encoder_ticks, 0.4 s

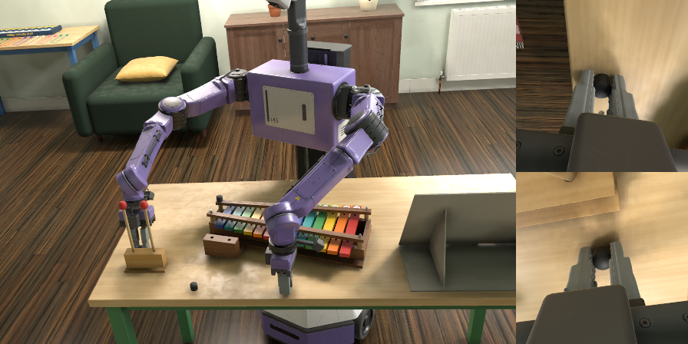R joints 89 21 73 47 -56 -76 15, 695 -189 18, 17 11 -98, 51 -86 0, 19. L joints 103 29 46 61 -37 -76 -27, 630 284 16, 0 0 -100, -93 -36 0, 19. Torso joints 657. Base. Camera 1467 859 913, -70 -53 -48, -57 82 -8
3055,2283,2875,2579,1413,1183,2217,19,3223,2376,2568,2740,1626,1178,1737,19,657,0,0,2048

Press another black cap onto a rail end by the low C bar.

3092,2308,2885,2647,1420,1130,2281,0,3267,2377,2566,2780,1636,1155,1773,0,657,0,0,2048
